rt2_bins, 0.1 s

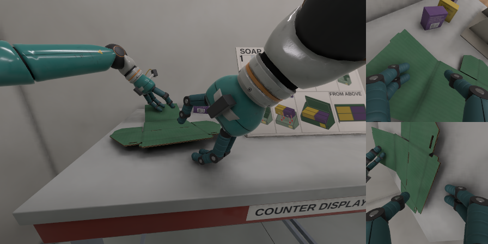R 435 22 47, 48 54 -69, -46 -51 -72, 67, tips 0 -42 146, 12 42 147, -12 41 146. L 688 144 57, 36 -57 -74, -65 -72 24, 66, tips 0 42 146, 12 -41 146, -12 -41 147. Base. Head 7 19. Camera 195 11 159, 94 11 -32, 12 -99 0

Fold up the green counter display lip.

0 133 130 128 128 128 127 121 128 128 128 128 128 128 128 128 128 128 128 127 128 128 128 122 128 128 128 128 128 128 128 128 128 128 128 128 128 128
